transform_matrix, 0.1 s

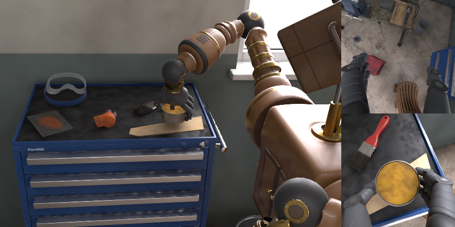R 346 -483 62, -12 -50 -86, -97 24 -1, 83, tips 0 -52 145, 23 45 147, 0 49 147, -23 45 147. L 414 369 166, 51 4 -86, 19 -98 7, 126, tips 0 76 145, 23 -74 147, 0 -74 147, -23 -74 147. Camera 550 768 744, -13 -87 -48, -99 12 5
right matrix: -0.206 -0.971 -0.117 0.346 -0.834 0.237 -0.498 -0.483 0.511 -0.005 -0.859 0.062; gripper: 0.083; thumb: 0.000 -0.052 0.145; index: 0.023 0.045 0.147; middle: 0.000 0.049 0.147; ring: -0.023 0.045 0.147
left matrix: 0.839 0.191 0.509 0.414 0.199 -0.979 0.040 0.369 0.507 0.067 -0.860 0.166; gripper: 0.126; thumb: 0.000 0.076 0.145; index: 0.023 -0.074 0.147; middle: 0.000 -0.074 0.147; ring: -0.023 -0.074 0.147

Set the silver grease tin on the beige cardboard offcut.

right matrix: -0.219 -0.966 -0.139 0.342 -0.828 0.260 -0.496 -0.480 0.515 0.006 -0.857 0.049; gripper: 0.068; thumb: 0.000 -0.026 0.143; index: 0.023 0.029 0.146; middle: 0.000 0.032 0.146; ring: -0.023 0.034 0.146
left matrix: 0.839 0.191 0.510 0.414 0.198 -0.979 0.041 0.369 0.507 0.067 -0.859 0.166
